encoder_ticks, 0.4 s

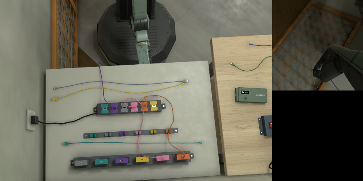R joints -5 7 76 -68 -102 11, 420 -187 538, -72 -64 -26, 69 -69 -21, 0, tips 19 44 148, 22 62 150, 8 54 75, -14 52 68. Torso joints 404. Base. Camera 865 -55 2269, -20 1 -98, 5 100 0
1988,2128,2917,1270,888,2175,0,19,44,148,22,62,150,8,54,75,-14,52,68,404,0,0,2048

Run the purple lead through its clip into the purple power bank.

1867,1978,3135,1204,953,2127,0,22,58,144,25,48,145,8,53,76,-14,51,68,404,0,0,2048
